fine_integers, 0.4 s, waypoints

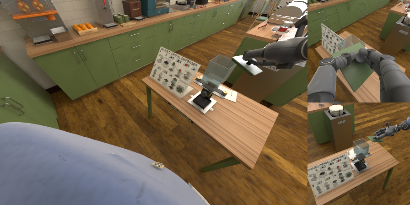R 700 -54 459, 72 38 -59, 45 -89 -3, 14, tips 0 -20 176, 15 9 174, -15 25 179. Base. Camera 116 39 685, 50 37 -78, 59 -81 -1
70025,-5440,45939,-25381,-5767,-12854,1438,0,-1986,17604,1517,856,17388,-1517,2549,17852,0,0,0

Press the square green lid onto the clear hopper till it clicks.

66777,-2260,43886,-25501,-9707,-14099,49,0,-772,17124,1517,841,17353,-1517,398,17077,-2,-9,-7
